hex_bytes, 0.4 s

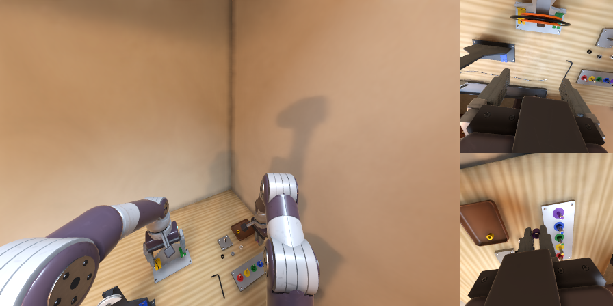R 145 728 481, 1 100 -2, 51 -2 -86, 15. L -221 569 326, 0 100 0, 90 0 44, 94. Base. Camera 818, 0 45 89, 100 0 0

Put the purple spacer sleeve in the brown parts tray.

7CF39C8407FB7FC800E41800800800800800800000800800800
